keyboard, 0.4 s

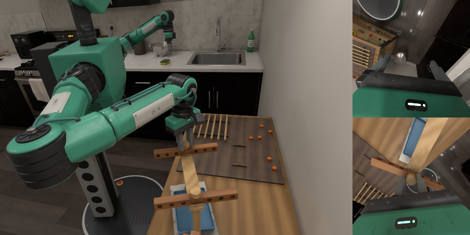R -3 444 573, 1 100 0, -77 1 -64, 29. L -67 334 1457, 0 100 0, -1 0 100, 110. Base. Camera 1504, -4 51 86, 100 8 0

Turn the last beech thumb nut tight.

R> d1 s1 e47 x28
